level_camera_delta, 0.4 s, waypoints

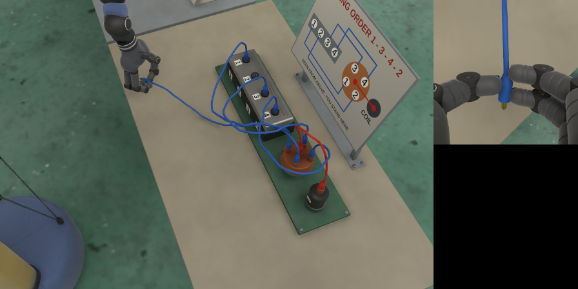R -240 1187 965, 22 98 -4, -53 8 -84, 7, tips 0 -16 157, 15 12 159, -15 15 159. Base. Camera 1251, -1 85 52, 100 1 0

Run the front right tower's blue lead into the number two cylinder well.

R593440499491478452493t500514492i500486492m500486493 B500500500
